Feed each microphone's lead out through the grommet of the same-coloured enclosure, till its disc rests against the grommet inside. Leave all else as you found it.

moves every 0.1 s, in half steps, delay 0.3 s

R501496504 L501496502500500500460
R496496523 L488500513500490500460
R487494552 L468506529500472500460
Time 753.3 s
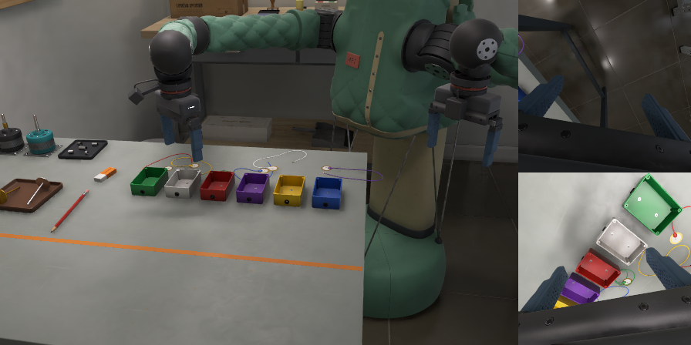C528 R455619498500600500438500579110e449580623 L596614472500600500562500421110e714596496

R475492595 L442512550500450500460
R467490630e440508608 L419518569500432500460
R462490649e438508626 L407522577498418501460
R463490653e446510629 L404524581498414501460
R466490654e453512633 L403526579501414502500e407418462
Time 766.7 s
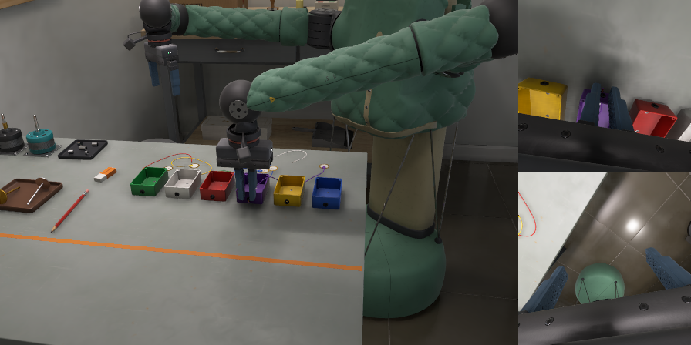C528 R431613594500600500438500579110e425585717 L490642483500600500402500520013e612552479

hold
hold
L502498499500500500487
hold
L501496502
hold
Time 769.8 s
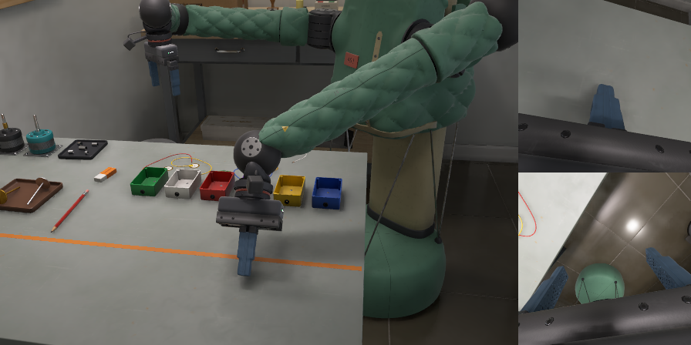C528 R431613593500600500438500579110e425584717 L489642416486573434402500520000e610549481

hold
L500494500
hold
hold
hold
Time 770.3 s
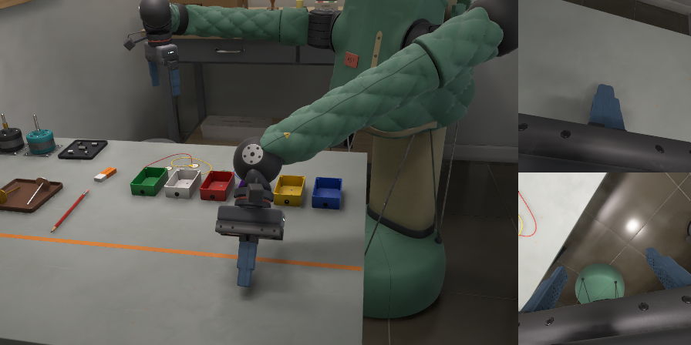C528 R431613593500600500438500579110e425584717 L489642412486573433402500520000e610550480

hold
hold
hold
hold
hold
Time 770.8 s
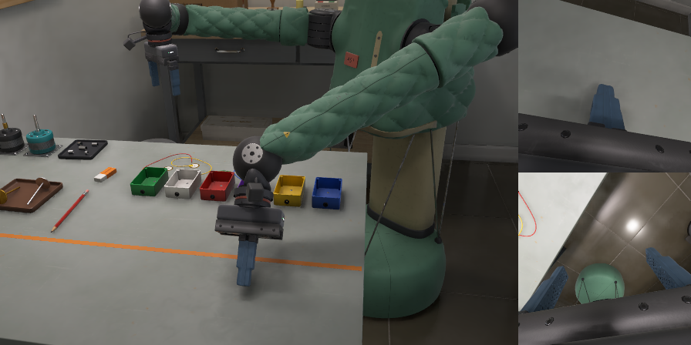C528 R431613593500600500438500579110e425584717 L489642412486573433402500520000e610550480

hold
hold
R514500480500502500460 L503496501500500500513
R528506455500502500460 L503492501
R545512426500504500460 L508474505504502499500
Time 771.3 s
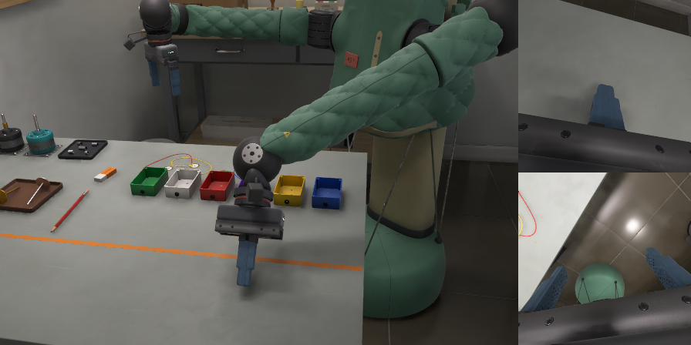C528 R431613593500600500438500579110e425584717 L489642412486573433402500520000e610550480

R557514406500506500460e496500397 L518452515510506498500
R565514395498506501460 L539426530516510496500
R565512395498506501460 L561416543521512494500
R564516397498506501473 L577432559523512493500
R562518396498506501500e515506379 L592458568525512493500e593502493
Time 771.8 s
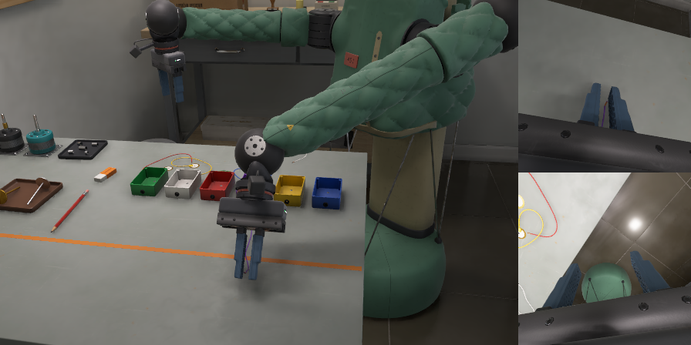C528 R439616579500600501440500580062e424584702 L491637413486575436403500522013e613548481

R561518394500506500500e521504379 L598478574524512491500e595514492
R560518397500506500500e525508384 L601486576524512491500e593516497
R556534404498506501500e528520391 L600486578524512491500e588520501
R553550412498506501500e529530402 L600484580524514489500e589524503
R541560431498506501500e525538423 L600484580524514489500e585528505
